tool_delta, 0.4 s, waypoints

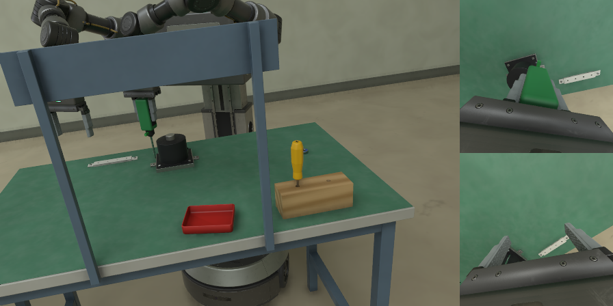R -522 375 1114, 0 100 0, -95 0 32, 110. L -313 379 1209, 0 100 0, -95 0 32, 42. Base. Camera 575, -4 41 91, 99 10 0

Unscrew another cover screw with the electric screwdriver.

R499500500500500500500 L504486522500501499488 B500500500
